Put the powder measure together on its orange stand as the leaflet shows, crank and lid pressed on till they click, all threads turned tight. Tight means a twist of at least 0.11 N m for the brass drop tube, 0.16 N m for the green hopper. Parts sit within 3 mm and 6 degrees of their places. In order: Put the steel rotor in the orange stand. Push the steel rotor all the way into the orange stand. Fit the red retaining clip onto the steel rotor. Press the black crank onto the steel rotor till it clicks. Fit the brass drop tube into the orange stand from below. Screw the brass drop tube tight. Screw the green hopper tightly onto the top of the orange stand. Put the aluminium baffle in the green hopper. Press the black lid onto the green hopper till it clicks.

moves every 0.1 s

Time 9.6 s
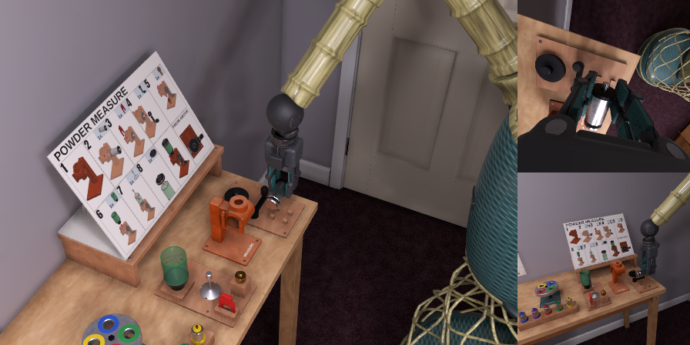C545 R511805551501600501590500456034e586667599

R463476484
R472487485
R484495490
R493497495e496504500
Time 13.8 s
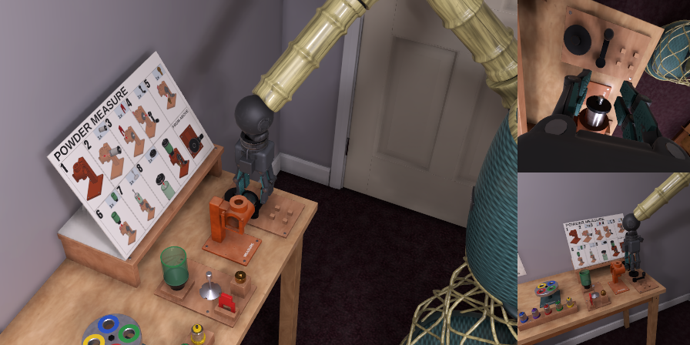C545 R495799540501600500590500456049e578672591

hold
hold
R499500497
R496500491
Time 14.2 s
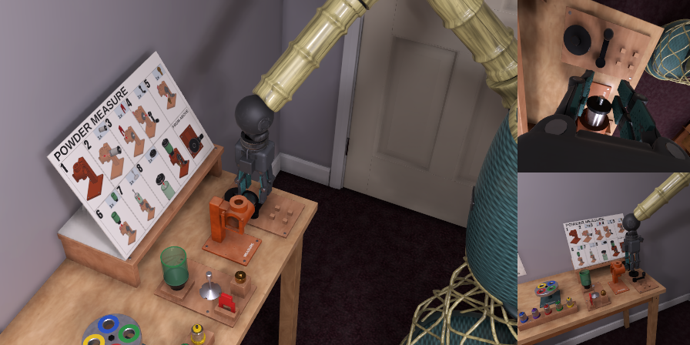C545 R495799539500600500590500456043e578672591

R494500487
R494500487
R496500490500500500500
R497500492
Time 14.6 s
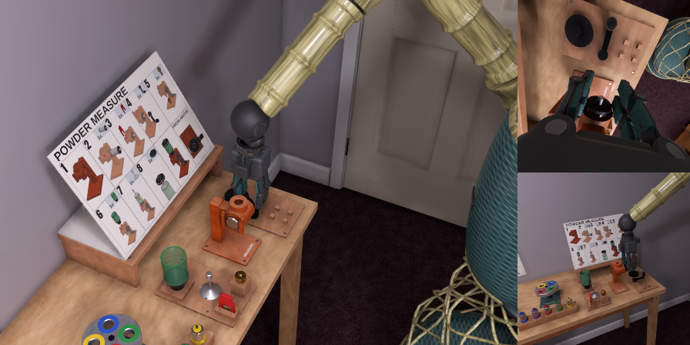C545 R493799535500600501590500456043e576673587

R498500494
hold
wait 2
R500500498
R499500497
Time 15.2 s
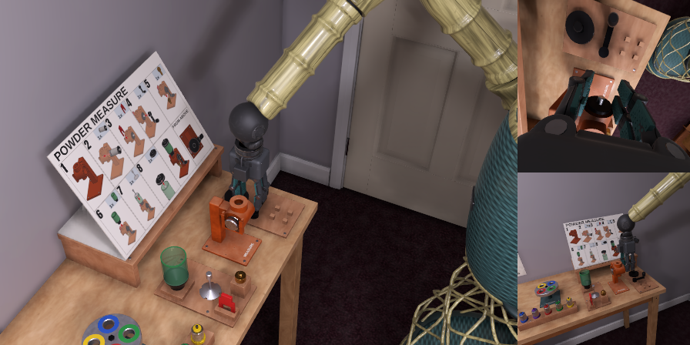C545 R492799533501600501590500456043e576674586

hold
R500500499500500500500
hold
hold
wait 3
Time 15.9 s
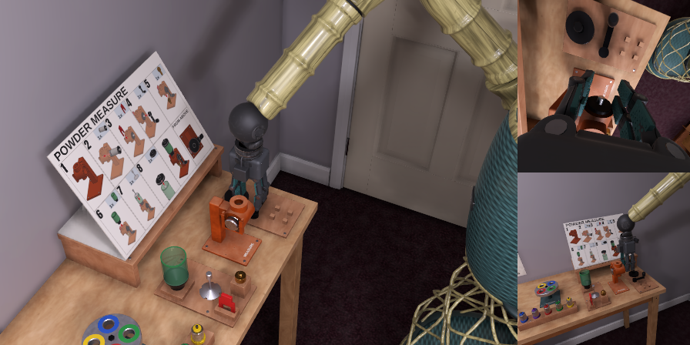C545 R492799533501600501590500456043e576674586

R505488502
R510474502500500500513
R518458491499500500500
R522453477
